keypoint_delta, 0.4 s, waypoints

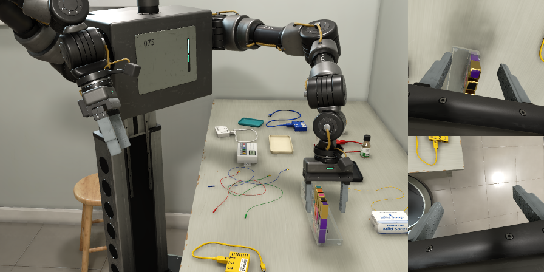R -177 378 851, 33 90 -28, 3 -30 -95, 110. L 294 605 973, 0 98 -19, -100 0 2, 72. Camera 1500, 0 39 92, 100 1 0

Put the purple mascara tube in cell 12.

R500500500500500501499500501 L484421528469500501531499499
